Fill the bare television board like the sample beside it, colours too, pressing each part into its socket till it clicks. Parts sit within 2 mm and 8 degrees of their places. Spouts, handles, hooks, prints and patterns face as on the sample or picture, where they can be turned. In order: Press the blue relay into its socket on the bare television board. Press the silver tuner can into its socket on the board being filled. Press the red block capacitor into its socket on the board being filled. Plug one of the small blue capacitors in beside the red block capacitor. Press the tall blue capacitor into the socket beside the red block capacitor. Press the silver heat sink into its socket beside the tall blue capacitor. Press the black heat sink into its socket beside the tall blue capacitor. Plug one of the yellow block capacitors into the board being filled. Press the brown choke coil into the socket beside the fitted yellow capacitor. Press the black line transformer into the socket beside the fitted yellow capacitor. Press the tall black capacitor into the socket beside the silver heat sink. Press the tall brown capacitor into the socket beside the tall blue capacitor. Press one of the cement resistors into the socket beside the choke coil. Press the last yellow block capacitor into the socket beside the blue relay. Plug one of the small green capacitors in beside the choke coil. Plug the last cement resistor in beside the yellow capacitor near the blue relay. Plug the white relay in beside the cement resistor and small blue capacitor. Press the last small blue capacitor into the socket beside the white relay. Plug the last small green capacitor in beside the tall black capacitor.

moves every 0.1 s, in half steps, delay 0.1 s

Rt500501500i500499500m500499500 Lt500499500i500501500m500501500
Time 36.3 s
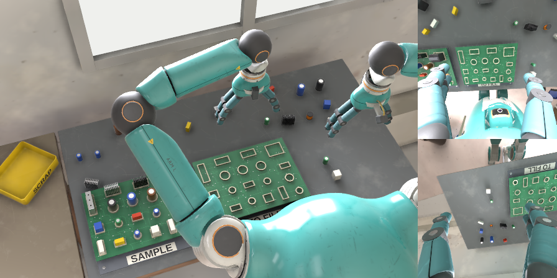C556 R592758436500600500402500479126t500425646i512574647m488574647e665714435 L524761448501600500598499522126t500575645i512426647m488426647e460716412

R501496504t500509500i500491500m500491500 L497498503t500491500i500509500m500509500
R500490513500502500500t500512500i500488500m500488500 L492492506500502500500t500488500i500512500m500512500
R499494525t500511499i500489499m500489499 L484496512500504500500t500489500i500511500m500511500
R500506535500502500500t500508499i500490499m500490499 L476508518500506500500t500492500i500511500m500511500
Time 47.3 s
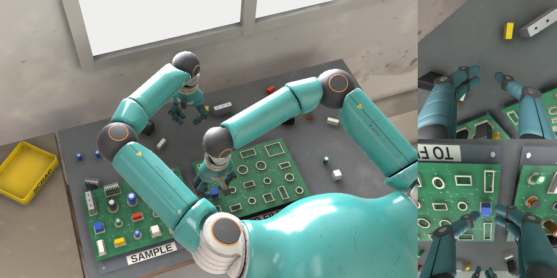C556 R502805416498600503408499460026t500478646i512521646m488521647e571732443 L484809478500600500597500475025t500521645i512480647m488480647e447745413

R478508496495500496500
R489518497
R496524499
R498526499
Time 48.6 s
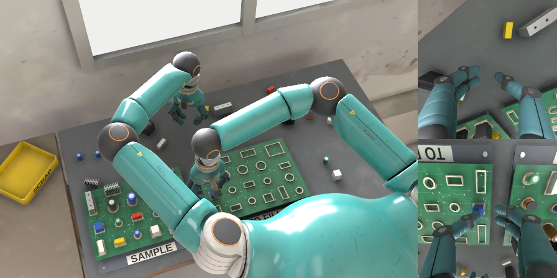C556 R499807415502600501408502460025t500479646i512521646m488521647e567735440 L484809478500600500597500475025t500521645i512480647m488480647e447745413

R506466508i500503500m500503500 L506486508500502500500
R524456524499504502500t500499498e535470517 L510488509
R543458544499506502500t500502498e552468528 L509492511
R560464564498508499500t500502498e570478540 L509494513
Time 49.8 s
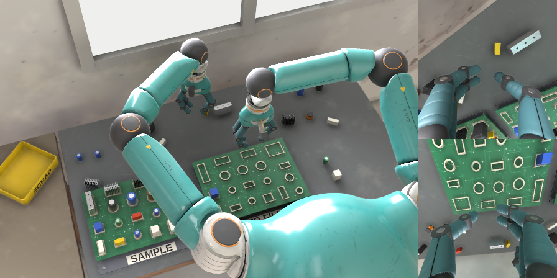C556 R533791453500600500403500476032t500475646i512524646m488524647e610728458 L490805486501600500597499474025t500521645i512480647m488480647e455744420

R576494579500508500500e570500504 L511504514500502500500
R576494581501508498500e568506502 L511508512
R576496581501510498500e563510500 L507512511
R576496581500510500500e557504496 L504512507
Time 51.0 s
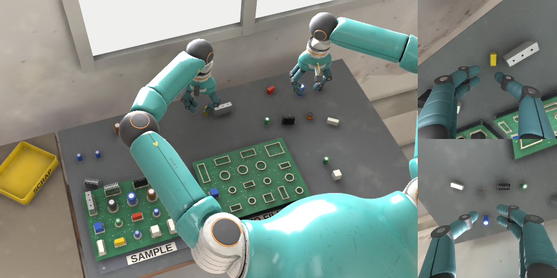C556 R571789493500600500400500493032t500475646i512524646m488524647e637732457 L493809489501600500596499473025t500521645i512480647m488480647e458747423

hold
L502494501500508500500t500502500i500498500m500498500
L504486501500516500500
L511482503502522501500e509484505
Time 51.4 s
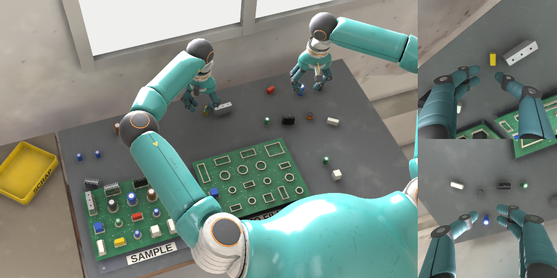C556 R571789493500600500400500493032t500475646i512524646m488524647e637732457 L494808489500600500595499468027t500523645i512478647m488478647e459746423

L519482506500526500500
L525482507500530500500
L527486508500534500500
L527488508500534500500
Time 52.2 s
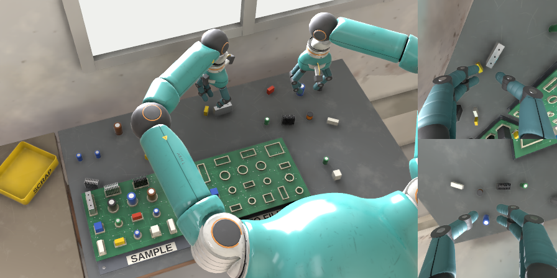C556 R571789493500600500400500493032t500475646i512524646m488524647e637731457 L505802492500600500569500428029t500523645i512478647m488478647e467744428

L529500509500534500500
L523508507500536500500
L518516503500534500500
L508518502500530500500
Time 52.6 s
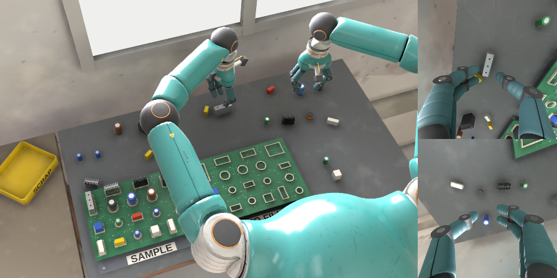C556 R571789493500600500400500493032t500475646i512524646m488524647e637731457 L510804494500600500548500412029t500523645i512478647m488478647e471745430

L504514501500524500500
L500508500500514500500
L500504500500506500500
hold
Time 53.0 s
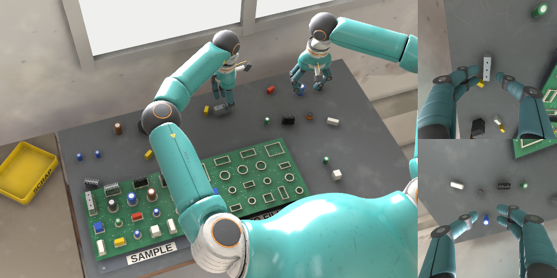C556 R571789493500600500400500493032t500475646i512524646m488524647e637731457 L510806494500600500537500407029t500523645i512478647m488478647e471746430

L500502500
hold
hold
L500506500
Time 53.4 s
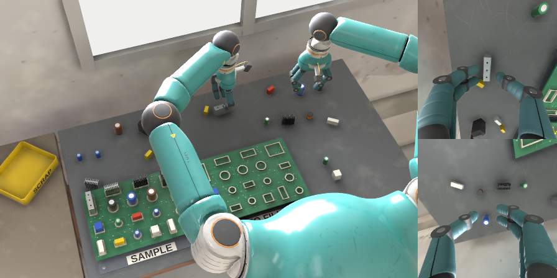C556 R571789493500600500400500493032t500475646i512524646m488524647e637731457 L510806494500600500537500407029t500523645i512478647m488478647e471747430

L500512500
L500518500
L498522499t500496500i500505500m500505500
L498524499i500506500m500506500
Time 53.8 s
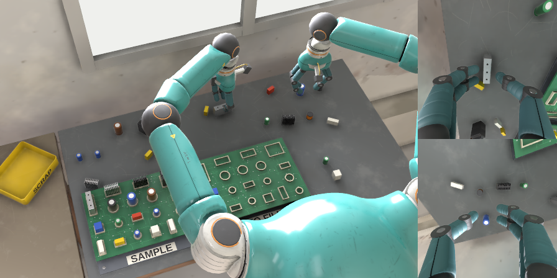C556 R571789493500600500400500493032t500475646i512524646m488524647e637731457 L510810494500600500537500407027t500523645i512479647m488479647e471748430

L500522500t500495500i500506500m500506500
L500514500t500496500i500506499m500506499
L499508502t500496500i500506499m500506499
Lt500496500i500505500m500505500
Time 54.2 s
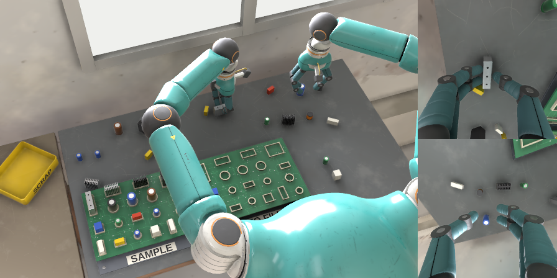C556 R571789493500600500400500493032t500475646i512524646m488524647e637731457 L510813494500600500537500407014t500517645i512486646m488486646e471750430

L500502500t500498500i500505500m500505500
Lt500495498i500503499m500503499
Lt500484493i500511495m500511495
Lt500475487i500518491m500518491
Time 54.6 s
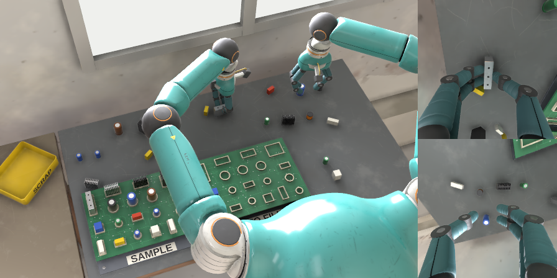C556 R571789493500600500400500493032t500475646i512524646m488524647e637731457 L510813494500600500537500407010t500515645i512488647m488488647e471750430

Lt500474486i500520490m500520490
R500498500t500503500i500496500m500496500 L500496500t500474486i500521490m500521490
R497494503500504500500t500506498i500496499m500495499 L501484498
R491490508500510500500t500503500i500498500m500497500 L499468496500496500500
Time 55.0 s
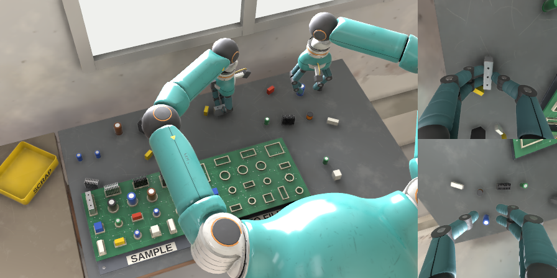C556 R571789493500600500400500494027t500478645i512522646m488521646e636731457 L510812494500600500537500407009t500514644i512488646m488488646e471750430

R483494514500514500500t500507498i500495499m500495499 L495460482502486501500
R478502518500518500500t500513496i500490497m500490497 L491458466502476501500
R477508520500520500500t500498501i500500501m500501501 L489462455500468500500
R477512520500522500500m500504501 L488470448500462500500
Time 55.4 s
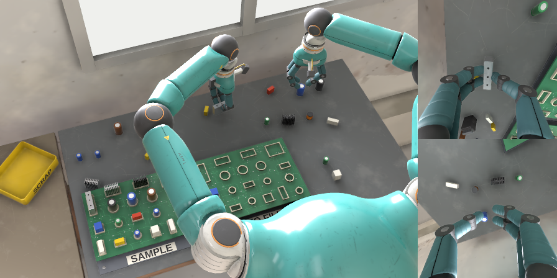C556 R566789497500600500400500507012t500486643i512515645m488515645e631732458 L508803488500600501552501414009t500514644i512488646m488488646e465744426

R477514522500522500500i500505502 L489478445500460500500e457476468
R477516520500524500500e465506506 L488482444500462500500e457476468
R479516521500524500500e468504503 L486484443500462500500e461478470
R479514521500522500500 L486486443500462500500
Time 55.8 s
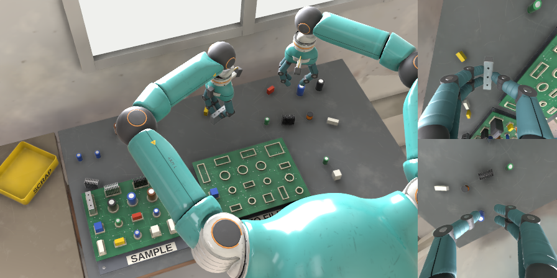C556 R562792502500600500403500524025t500478646i512520647m488520646e623733460 L506799476499600501574501433009t500514644i512488646m488488646e456740419

R477518520500522500500 L486486442499462502500
R478520518502524501500 L486488442499460502500
R480518519502524501500 L486490442500460500500
R480518519500522500500 L486494442500462500500
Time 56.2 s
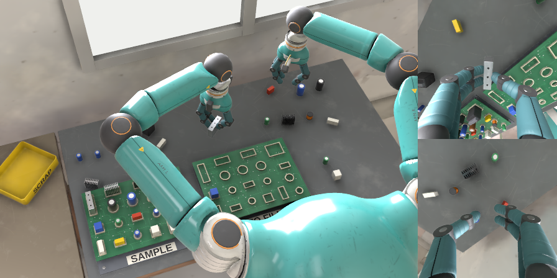C556 R557796506500600500409500541025t500478646i512520647m488520646e616736460 L503796463498600502590502457009t500514644i512488646m488488646e448737412

R480520519500522500500 L486496442499462502500
R480522519500522500500 L486496442498462501500
R482522518500522500500 L488498442498462499500
R482522518500522500500 L486500442500462500500
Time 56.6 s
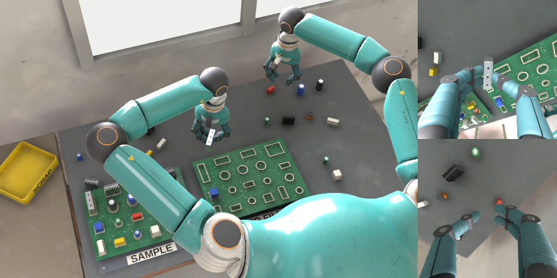C556 R552800510500600499417500555025t500478646i512520647m488520646e609740461 L500796450498600501599503484009t500514644i512488646m488488646e442735404

R482522518502524501500 L486506442499462502500
R483524516502524501500 L488512444499462502500e479492465
R486526512500522500500 L490522451499460502500e482494470
R489526509500522500500 L491530462500462500500
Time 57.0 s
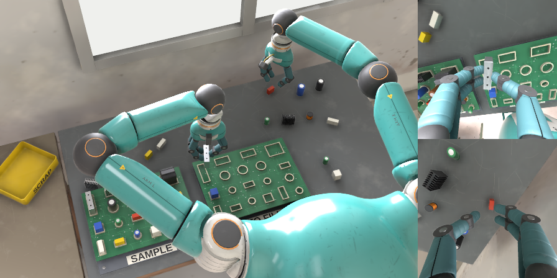C556 R549806513500600500427500569025t500478646i512520647m488520646e601745460 L497798438496600500599504513009t500514644i512488646m488488646e438734396

R494522507502520501500 L494528477498466499500
R498518501500516500500 L498522493498472499500
R500510500500510500500 L500512500499484502500
R500504500
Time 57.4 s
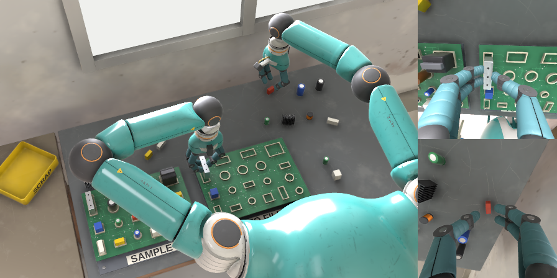C556 R548809514500600500436500577025t500478646i512520647m488520646e600747460 L497803435496600499595504532009t500514644i512488646m488488646e437735395

hold
R500500500
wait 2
R500504500500498500500 L499504502499500498500
R498510501 L499508502
R498516501500498500500 L498510501499498498500
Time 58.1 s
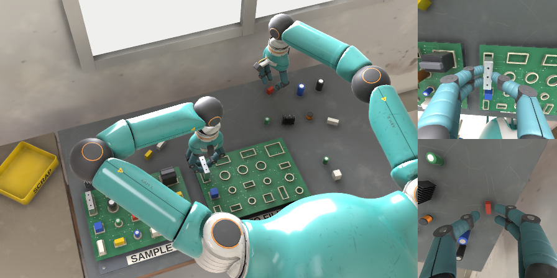C556 R548810514500600500436500577025t500478646i512520647m488520646e600747460 L496804436497600498595504532009t500514644i512488646m488488646e436736395

R499520502500498500500t500504500i500495500m500496500 L498512501
R499520502500498500500t500505500 L499514502
R500518500t500505500i500495500m500496500 L500516500
R500512500t500505500i500494500m500496500 L500518500
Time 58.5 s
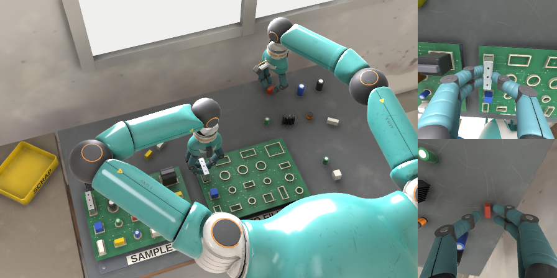C556 R548814514500600500435500576018t500482646i512516647m488517646e599750460 L496807436498600498594503533009t500514644i512488646m488488646e436737395

R500506500t500505500i500495500m500496500 L500522500
Rt500505500i500494500m500496500 L500526500t500476488i500522489m500522489
Rt500505500i500494500m500496500 L500530500t500475486i500521490m500521490
R499504502t500501499i500498499m500499500 L498530499
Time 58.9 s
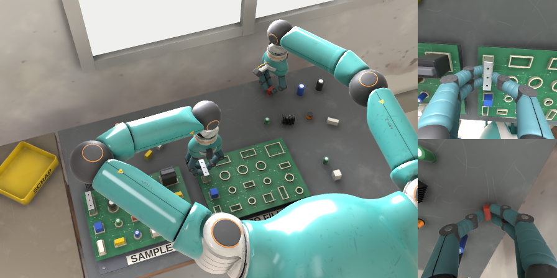C556 R548815514500600500435500576009t500487646i512511647m488514647e599750460 L496808436497600498594503533008t500513644i512488646m488488646e436738396

Rt500511495i500491496m500492497 L500526500
Rt500521489i500484492m500485493
Rt500528484i500478489m500479490
hold
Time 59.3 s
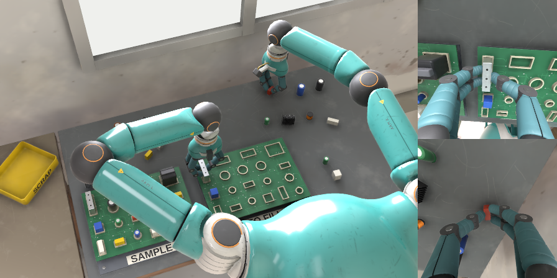C556 R548815514500600500435500576006t500489645i512510647m488512646e599750460 L496809436497600499594503533008t500512643i512487646m488487646e436738396

Rt500526485i500478489
R499502504
R498502506
hold
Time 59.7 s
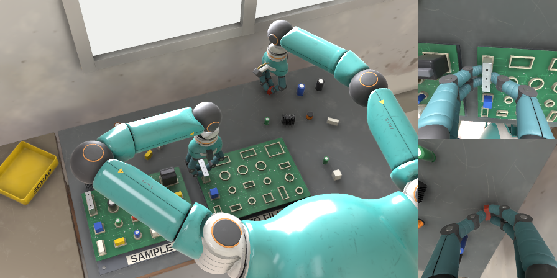C556 R548815514500600500435500576005t500489645i512510647m488512646e599751460 L496809436497600499594503533008t500512643i512487646m488487646e436738396

hold
hold
R498486499 L498510499t500488495i500512496m500512496
R497468495e506472500 L498500499t500501500i500501500m500501500
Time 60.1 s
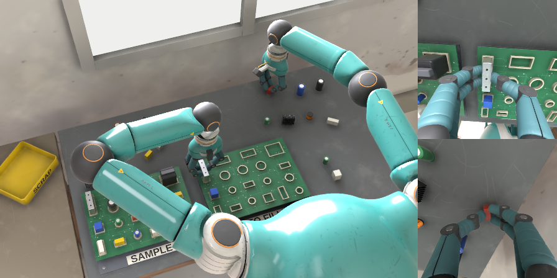C556 R548814514500600500435500576005t500489645i512510647m488512646e599750460 L496809436497600498594503533009t500512643i512487646m488487646e436738396

R492454477500502500500 L498500499t500501500i500499500m500499500
R489452455500506500500 L500500500t500502500i500497500m500497500
R486458442500508500500 Lt500502500i500496500m500496500
R484468435499508502500 L500496500t500503500i500496500m500496500
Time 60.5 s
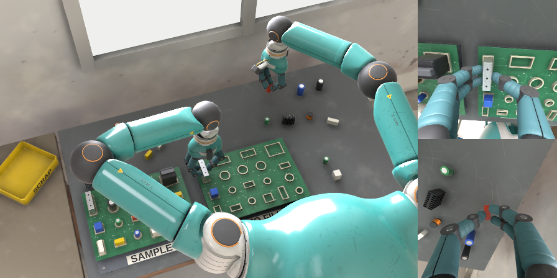C556 R546805506500600501437500578005t500489645i512510647m488512646e605741460 L496809436498600498594503533015t500516644i512484646m488484646e436738396

R483478430499508502500 L500482500
R483480430500508500500 L496464501t500503501i500497500m500497500
R483484430500508500500e517468493 L480448502500496500500t500503501
R482486428499508502500e512468493 L461444505501490498500t500503501i500498500m500498500e489474461
